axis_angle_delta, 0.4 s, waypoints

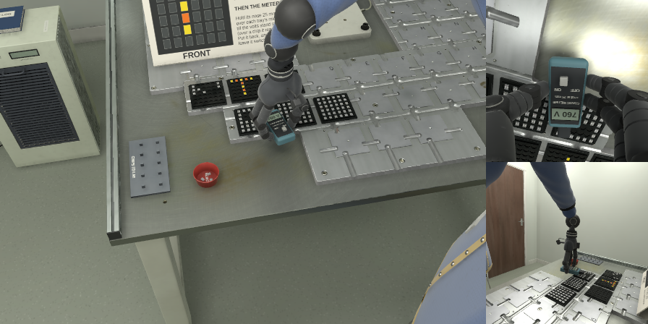R 675 -145 64, -1 1 -100, 52 86 0, 46, tips 0 -35 176, 15 34 178, -15 34 178. Base. Camera 195 644 1046, 39 -50 -77, -82 -58 -3

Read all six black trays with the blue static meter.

position: 2.5 2.5 0.0; rotation: -0.40 -0.89 -0.23 0.4; gripper: 3.2; thumb: 0.0 2.0 -0.6; index: 0.0 -1.5 -0.4; middle: 0.0 -1.4 -0.4
base: 0.0 0.0 0.0
